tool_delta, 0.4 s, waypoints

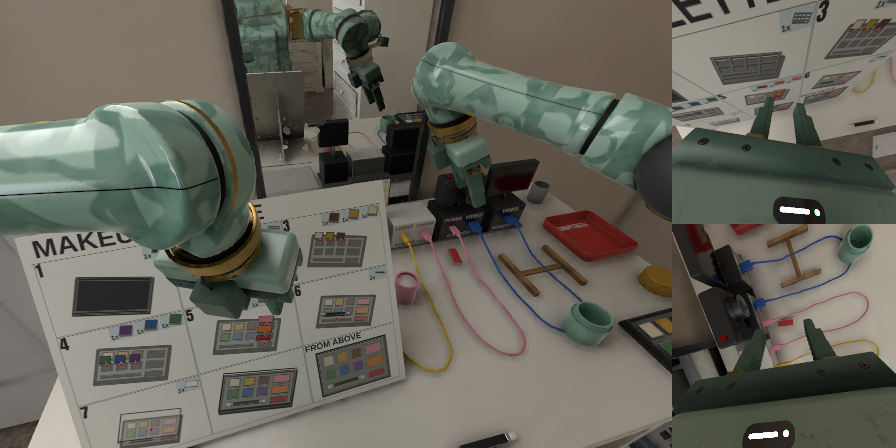R 238 307 481, 44 90 4, 12 -2 -99, 54. L -86 292 227, 4 96 29, 99 1 -17, 29. Base. Camera 488, 0 62 78, 100 0 0

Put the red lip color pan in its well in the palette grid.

R437497632499500501500 L500500500 B500500500
